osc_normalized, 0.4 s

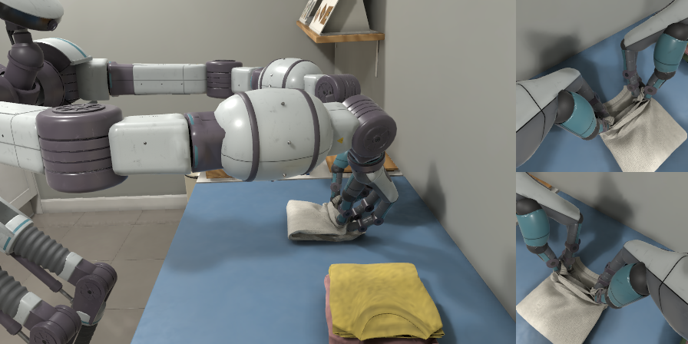R 926 -101 45, -50 17 -85, 83 38 -41, 0, tips 21 48 154, 30 68 155, 6 67 154. L 910 7 42, -42 -32 -85, -91 13 40, 0, tips 21 -48 153, 30 -64 155, 6 -64 153. Base. Camera 911 -921 479, -19 91 -37, 98 19 -5

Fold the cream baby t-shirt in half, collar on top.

[-0.009, 0.001, 0.005, 0.000, 0.000, 0.000, 1.00, 0.000, 0.000, 0.000, 0.000, 0.000, 0.000, 0.000, 0.000, 0.000, -0.005, -0.005, 0.007, 0.000, 0.000, 0.000, 1.00, 0.000, 0.000, 0.000, 0.000, 0.000, 0.000, 0.000, 0.000, 0.000, 0.000, 0.000, 0.000]
